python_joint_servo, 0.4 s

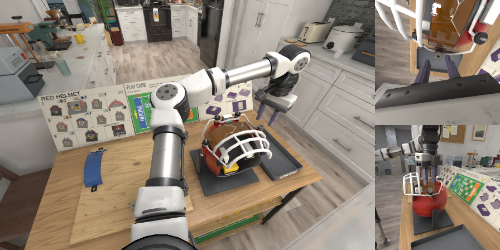R joints 18 102 81 82 80 101 151, 526 -491 309, 0 1 -100, 96 29 0, 36. Torso joints 683. Base. Head -25 43. Camera 245 -36 700, 66 -31 -68, -43 -90 0
arm.servo_j([0.309, 1.773, 1.413, 1.438, 1.389, 1.759, 2.640])
arm.gripper.move(0.036)
torso.move(0.683)
base.move(0.000, 0.000, 0.000)
head.move(-0.443, 0.751)

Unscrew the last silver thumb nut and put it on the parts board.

arm.servo_j([0.294, 1.729, 1.447, 1.477, 1.427, 1.710, 2.627])
head.move(-0.446, 0.750)
